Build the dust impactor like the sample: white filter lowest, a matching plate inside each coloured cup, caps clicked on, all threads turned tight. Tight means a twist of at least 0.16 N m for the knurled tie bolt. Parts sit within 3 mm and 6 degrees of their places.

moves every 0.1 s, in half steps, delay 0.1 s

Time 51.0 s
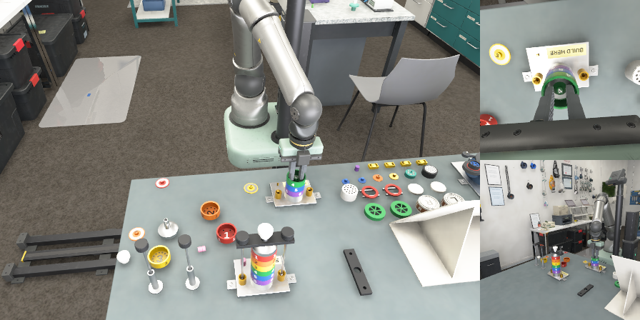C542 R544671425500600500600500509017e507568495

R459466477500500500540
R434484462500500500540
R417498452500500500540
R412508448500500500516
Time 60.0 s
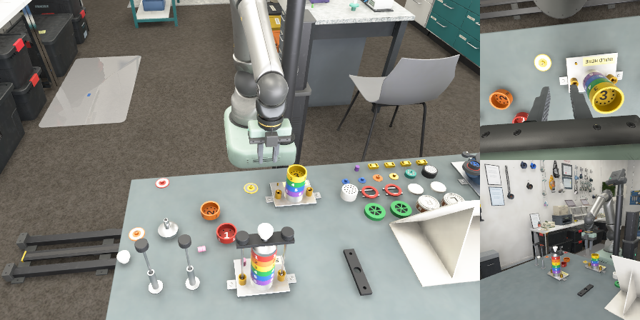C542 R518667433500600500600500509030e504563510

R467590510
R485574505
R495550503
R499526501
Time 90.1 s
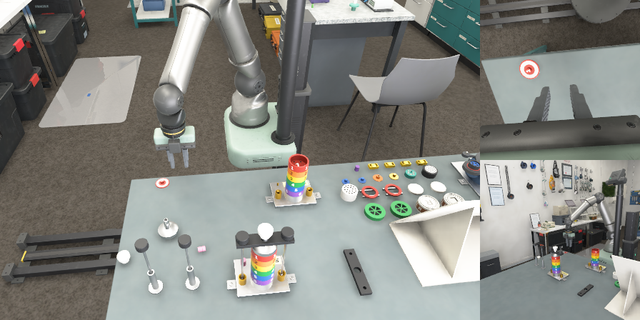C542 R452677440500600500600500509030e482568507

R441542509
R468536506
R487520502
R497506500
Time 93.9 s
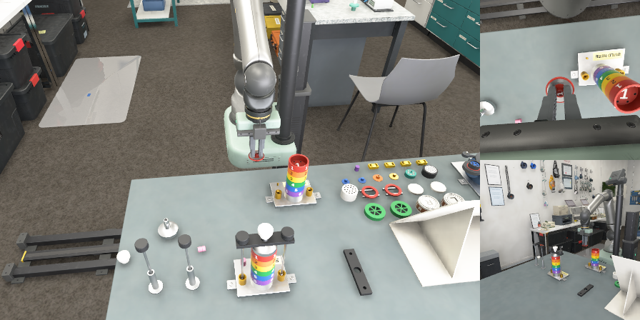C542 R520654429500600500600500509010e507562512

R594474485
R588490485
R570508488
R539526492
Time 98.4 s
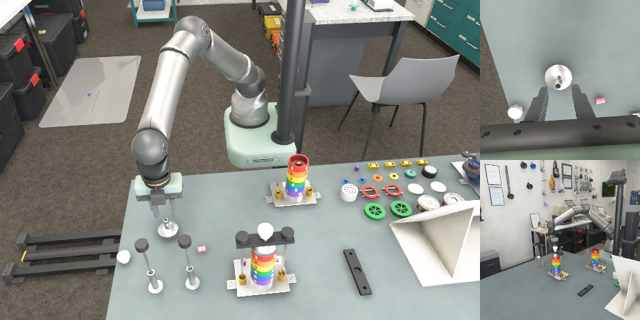C542 R453678394500600500600500509035e471590477

hold
hold
R500520500
R500540500
R500546500
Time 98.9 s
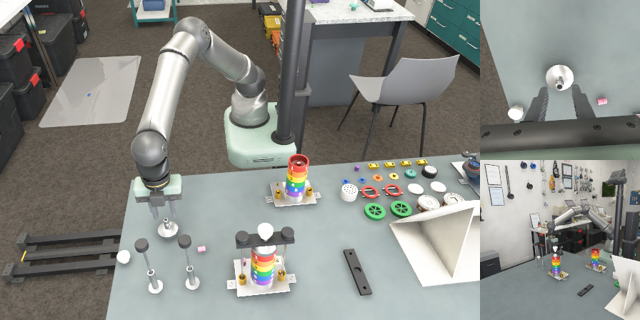C542 R452681394500600500600500509035e470592476

R500538500
R500524500
hold
hold
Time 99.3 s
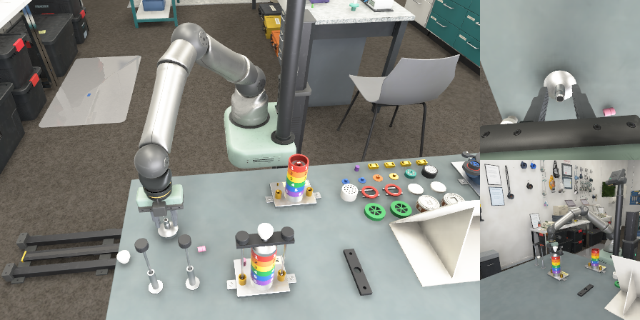C542 R452688394500600500600500509035e469594475

hold
R500500500500500500464
hold
hold
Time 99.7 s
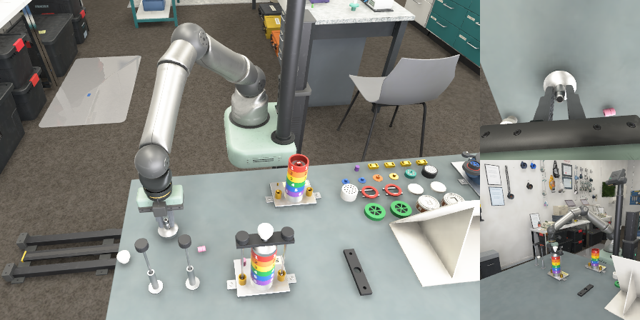C542 R452688394500600500600500509015e469593475

hold
R500496500
R500478500
R503458500
R517452505
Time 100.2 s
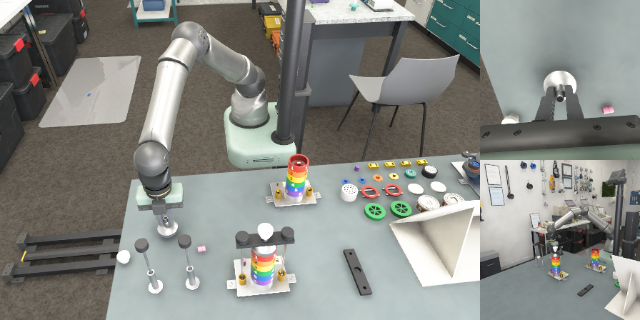C542 R453683394500600500600500509015e470592476

R535452512
R558452520
R576454526
R587458529
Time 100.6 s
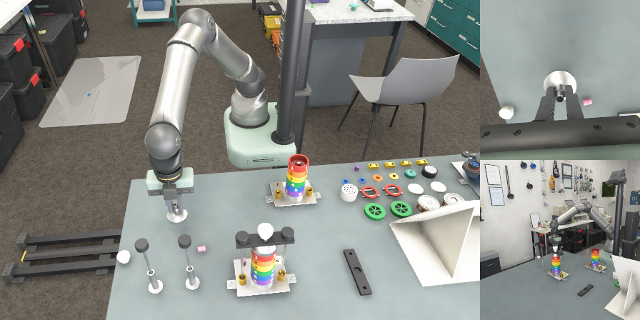C542 R465673398500600500600500509015e477583482

R585458531
R585458531
R587458529
R587460529
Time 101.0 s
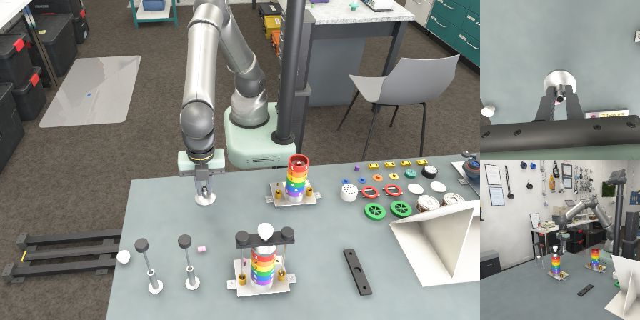C542 R484664405500600500600500509015e487574490

R587460529
R587460529
R588458531
R587458529
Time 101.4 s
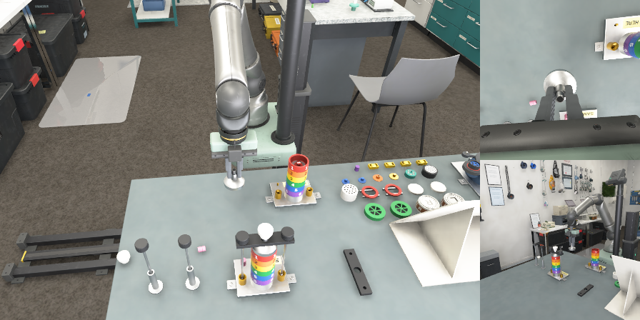C542 R504655411500600500600500509015e496568497

R587460529
R585460528
R587458529
R588462531
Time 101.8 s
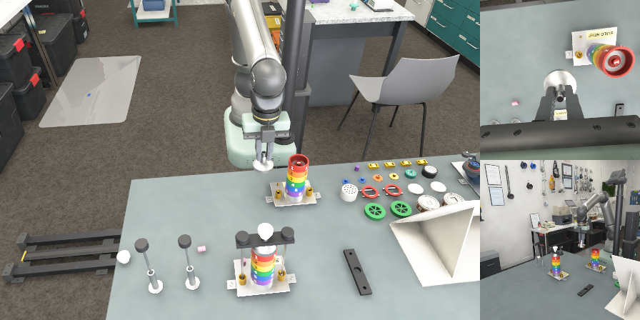C542 R523645418500600500600500509015e504565504

R588468531
R579484528
R568502523
R545518516
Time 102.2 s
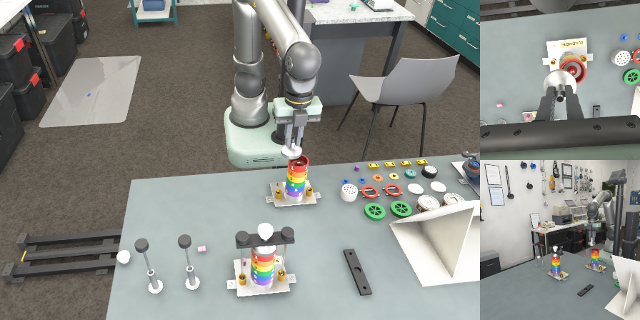C542 R541642424500600500600500509015e509563506

R522528506
R507520501
hold
hold
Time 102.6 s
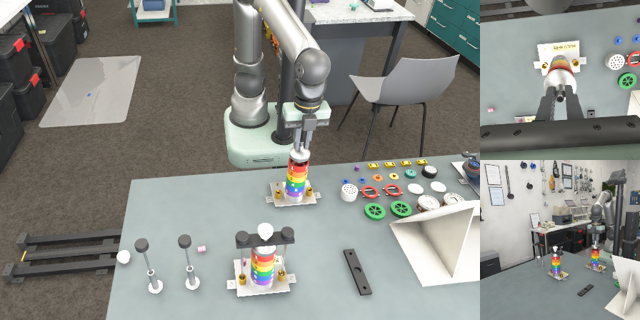C542 R544646425500600500600500509015e509564505

hold
R500510500
R500520500
R501522499
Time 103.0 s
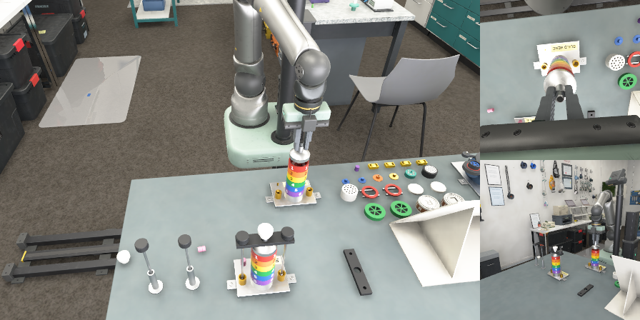C542 R544648425500600500600500509015e509564505

R500518500
R500510500
hold
R500500500
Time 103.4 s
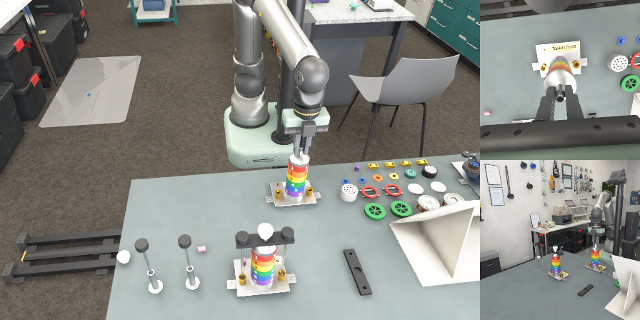C542 R544651425500600500600500509015e509564504

hold
R499500499500500500515
hold
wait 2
R500496500
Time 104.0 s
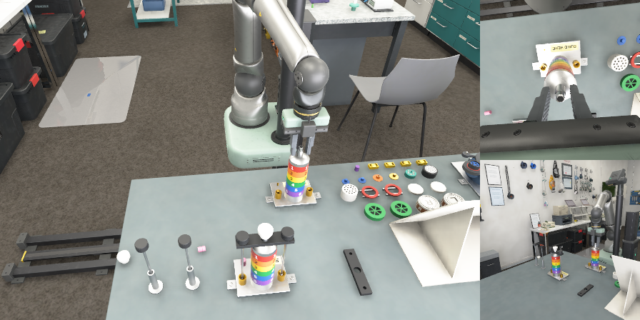C542 R544651425500600500600500509030e509564503

R500474500
R501450499
R505452491
R512470478500500500520
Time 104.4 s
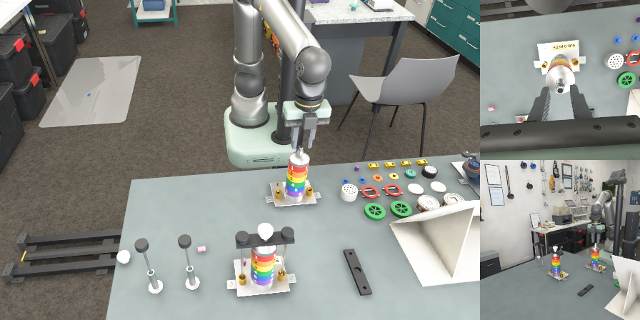C542 R544642424500600500600500509030e509564505

R524500455499500499500
R535524434496500499500
R538542424494500500500
R540550423494498500500
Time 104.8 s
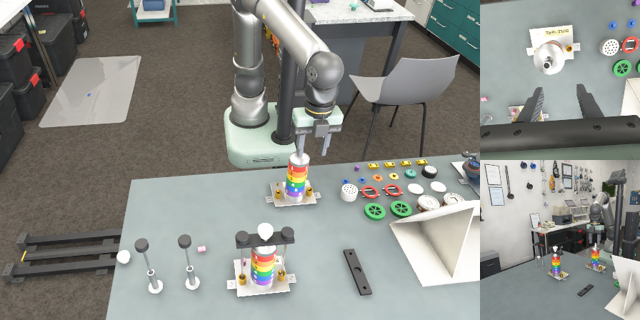C542 R551646411500600498600500509050e509570491

R540554423493498499500
R540556423493500499500
R540556423493500499500
R541556421
